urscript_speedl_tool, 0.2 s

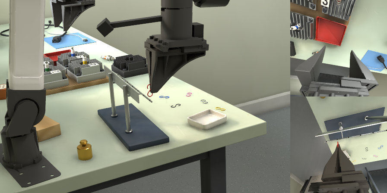R -4 284 853, -7 100 -3, -36 0 93, 1. L -279 270 1467, -3 100 0, -50 -1 87, 75. Camera 383, -2 33 94, 100 7 0

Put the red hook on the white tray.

speedl(in_tool([-0.044, -0.003, -0.018, 0.00, 0.00, 0.00]), a=5) # right
rq_move(255) # right
speedl(in_tool([0.000, 0.000, 0.000, 0.00, 0.00, 0.00]), a=5) # left
rq_move(0) # left
